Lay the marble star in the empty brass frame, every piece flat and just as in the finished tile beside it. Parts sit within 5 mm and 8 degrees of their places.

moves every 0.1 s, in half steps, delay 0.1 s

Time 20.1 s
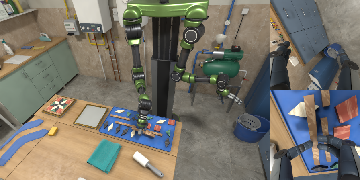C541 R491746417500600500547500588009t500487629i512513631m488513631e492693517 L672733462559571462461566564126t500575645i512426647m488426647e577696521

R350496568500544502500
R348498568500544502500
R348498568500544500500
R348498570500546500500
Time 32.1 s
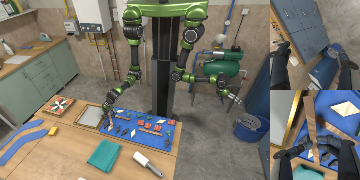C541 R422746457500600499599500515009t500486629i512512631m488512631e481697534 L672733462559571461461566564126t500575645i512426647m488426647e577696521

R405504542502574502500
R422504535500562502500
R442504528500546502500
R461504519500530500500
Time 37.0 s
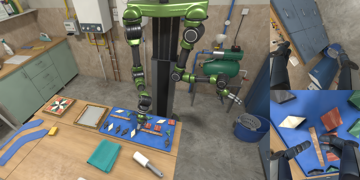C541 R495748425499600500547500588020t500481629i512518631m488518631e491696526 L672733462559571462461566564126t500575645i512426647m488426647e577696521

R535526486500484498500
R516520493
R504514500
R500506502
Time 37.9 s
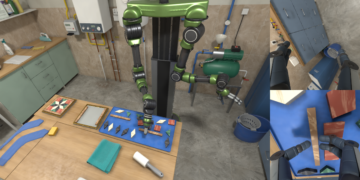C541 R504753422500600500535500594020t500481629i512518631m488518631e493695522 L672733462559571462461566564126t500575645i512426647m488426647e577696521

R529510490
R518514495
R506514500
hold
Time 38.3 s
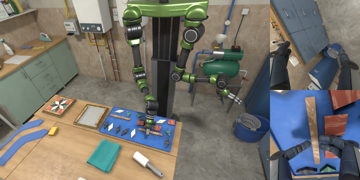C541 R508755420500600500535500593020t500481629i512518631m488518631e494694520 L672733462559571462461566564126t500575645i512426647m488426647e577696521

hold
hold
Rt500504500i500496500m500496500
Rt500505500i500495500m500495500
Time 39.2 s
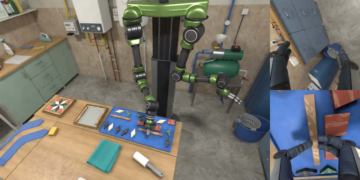C541 R508756420500600500535500593011t500486630i512513631m488513631e494694520 L672733462559571461461566564126t500575645i512426647m488426647e577696521

R498494502t500504499i500497499m500497499
R498488502t500503499
R498478502t500504499m500496499
R498468502t500505497i500496498m500496498
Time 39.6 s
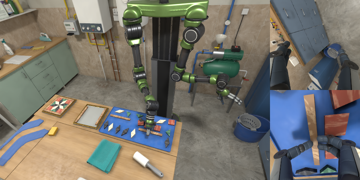C541 R508755420500600500535500594009t500487629i512513630m488513631e494694520 L672733462559571462461566564126t500575645i512426647m488426647e577696521

R494468506500508500500
R487472511498520500500t500506497i500495498m500495498
R475476518500538500500t500506496m500495497
R464474524500554500500t500507496i500494497m500494497
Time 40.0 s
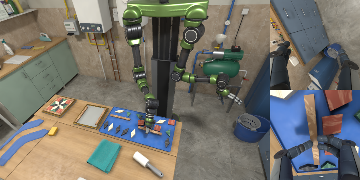C541 R506750421500600500544500590009t500487629i512513631m488513631e494694521 L672733462559571462461566564126t500575645i512426647m488426647e577696521

R450474529500570500500
R442476536500582500500t500508495m500493497
R436482538500590500500
R435488540500594500500
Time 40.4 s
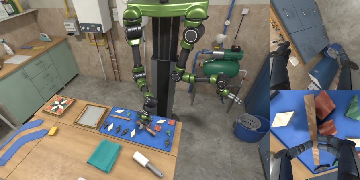C541 R497746426501600500577500563009t500487629i512513631m488513631e493695522 L672733462559571462461566564126t500575645i512426647m488426647e577696521

R433494541500596500500
R435496540500596502500
R435498540502594502500
R435498540502594500500
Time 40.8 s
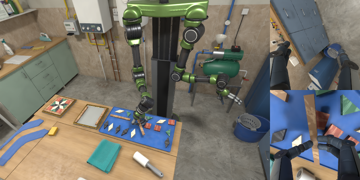C541 R487746433500600499599500514009t500487629i512513631m488513631e492694521 L672733462559571461461566564126t500575645i512426647m488426647e577696521

R435498540502594500500
R432496539498594500500
R427488525484586499500
R420478509466580498500
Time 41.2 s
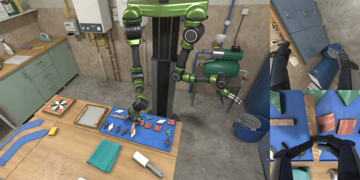C541 R476745438500600497593499462009t500487629i512513631m488513631e489694519 L672733462559571462461566564126t500575645i512426647m488426647e577696521

R414470500454576497500
R412468498451576493500
R414468502451578491500
R418472503453580487500
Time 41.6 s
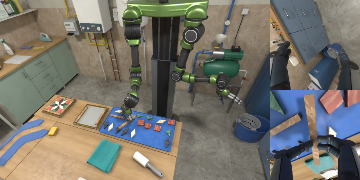C541 R463741437497597475572485432009t500487629i512513631m488513631e486695524 L672733462559571461461566564126t500575645i512426647m488426647e577696521

R422476507457582485500
R424478509459582481500
R427480513462584478500
R431482519464584476500
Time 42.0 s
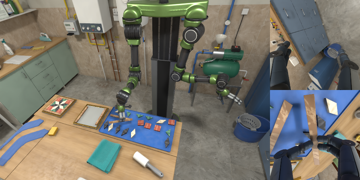C541 R449737438488587453527457413009t500487629i512513631m488513631e484696530 L672733462559571461461566564126t500575645i512426647m488426647e577696521

R433486522468584474500
R436488526472586472500
R438494530476586470500
R440496534480586467500
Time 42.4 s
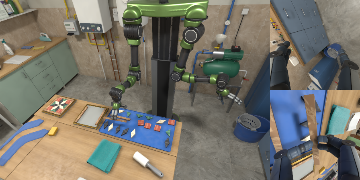C541 R439735440478582448483444419009t500487629i512513631m488513631e482697533 L672733462559571461461566564126t500575645i512426647m488426647e577696521

R444500538482586465500
R447502542486586463500
R449506547489586463500
R449508551493584460500
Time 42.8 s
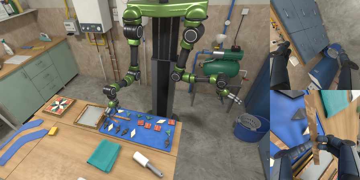C541 R429736446469583453438445444009t500487629i512513631m488513631e481697534 L672733462559571461461566564126t500575645i512426647m488426647e577696521

R450510555497584460500
R452512559499584458500
R454516563503584456500
R456520569507582455500
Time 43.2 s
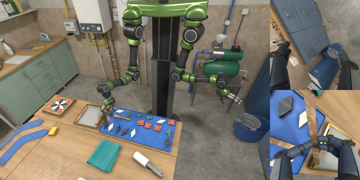C541 R421738455470589467409463483009t500487629i512513631m488513631e478697535 L672733462559571461461566564126t500575645i512426647m488426647e577696521

R457522573511582455500
R459524579517580455500
R462526585523578454500
R464528589527576454500
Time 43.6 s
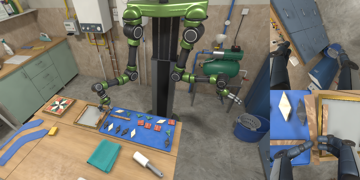C541 R414742468482597485404487526009t500487629i512513631m488513631e474696535 L672733462559571461461566564126t500575645i512426647m488426647e577696521

R459522579520578463500
R452514565513584477500
R443506554505590490500
R441500546502592496500
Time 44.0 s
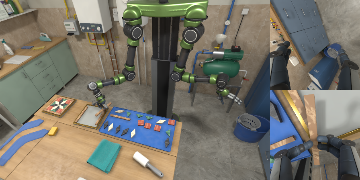C541 R407746480499600499424500565009t500487629i512513631m488513631e469695535 L672733462559571461461566564126t500575645i512426647m488426647e577696521

R439498542500594500500
R439498540500594502500
R437500540500594502500
R437500540498592502500
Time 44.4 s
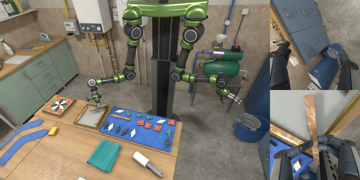C541 R397746487500600500469500595009t500487629i512513631m488513631e470696538 L672733462559571461461566564126t500575645i512426647m488426647e577696521

R442502538498586502500
R450502533498576502500
R462502527500560502500
R473502518500542500500
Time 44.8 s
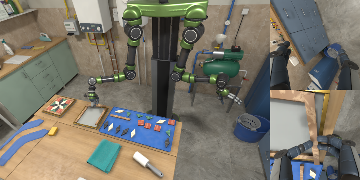C541 R387747493500600500520500598009t500487629i512513631m488513631e471696540 L672733462559571461461566564126t500575645i512426647m488426647e577696521

R487506511500524500500
R494510506
R498508502500504502500
hold
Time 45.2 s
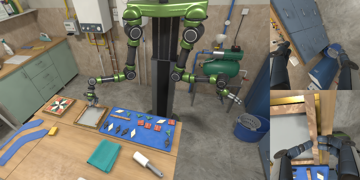C541 R385748495500600500530500595009t500487629i512513631m488513631e471696540 L672733462559571461461566564126t500575645i512426647m488426647e577696521

hold
R502498502
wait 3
R504500502
R504502504
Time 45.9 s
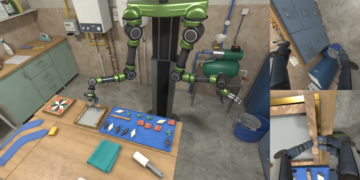C541 R384749495500600500530500595009t500487629i512513631m488513631e471696540 L672733462559571461461566564126t500575645i512426647m488426647e577696521

R504502504498498498500t500509494m500493496
R502504504
R502506502
R502510500500500500500
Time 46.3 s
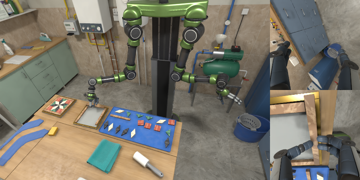C541 R385749495500600499530501595009t500487629i512513631m488513631e471696541 L672733462559571461461566564126t500575645i512426647m488426647e577696521

R504510498
R506508496
R506510498
R504510500
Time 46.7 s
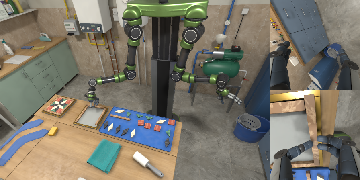C541 R385751494500600499530500595009t500487629i512513631m488513631e471696541 L672733462559571461461566564126t500575645i512426647m488426647e577696521

R500510502
R498506504
R498502506
hold
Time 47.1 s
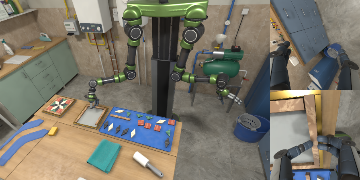C541 R385753494500600500530500595009t500487629i512513631m488513631e471696541 L672733462559571461461566564126t500575645i512426647m488426647e577696521

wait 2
R502496504t500505497i500497499m500496498
R502494504t500500501i500499500m500499500
R502486502t500498500i500502500m500502500
R504480502t500497500i500503500m500503500
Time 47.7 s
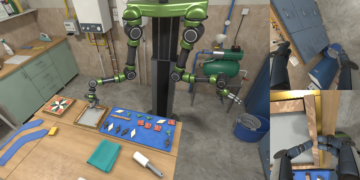C541 R385753495500600499530500595009t500487630i512512631m488512631e471696541 L672733462559571461461566564126t500575645i512426647m488426647e577696521

R514476495t500495500i500506500m500506500
R529476486
R554472470t500497500i500503500
R577470457500502500500
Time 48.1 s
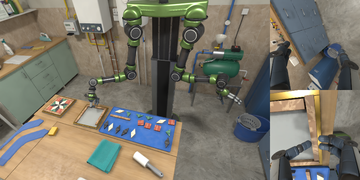C541 R387750494500600500530500595018t500482629i512517631m488517631e473696541 L672733462559571461461566564126t500575645i512426647m488426647e577696521

R604476443
R624484432500504500500
R637492425m500500499
R641496422500504500500
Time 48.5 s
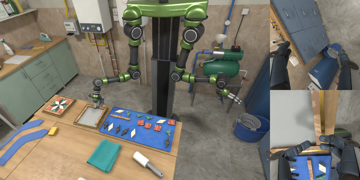C541 R404746484500600500531500595020t500481629i512518631m488518631e485698545 L672733462559571462461566564126t500575645i512426647m488426647e577696521

R641500422498504500500
R639504425
R628514431498504498500
R610524441
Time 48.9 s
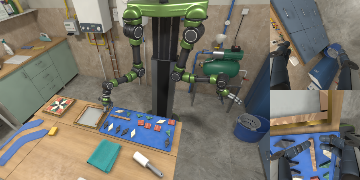C541 R427746471499600500533500594020t500481629i512518631m488518630e492698551 L672733462559571462461566564126t500575645i512426647m488426647e577696521

R583530456
R556530468
R531526484
R516522493
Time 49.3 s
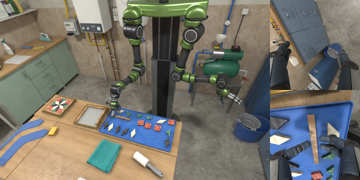C541 R440750464500600500534500594020t500481629i512518631m488518630e492698553 L672733462559571462461566564126t500575645i512426647m488426647e577696521

R506514500
hold
hold
hold
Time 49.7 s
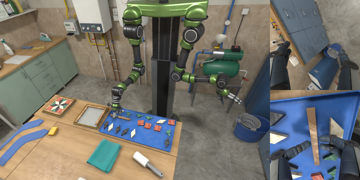C541 R442753463500600500534500594020t500481629i512518631m488518630e492698553 L672733462559571461461566564126t500575645i512426647m488426647e577696521

R516502495
R529504490
R529510490
R518516495
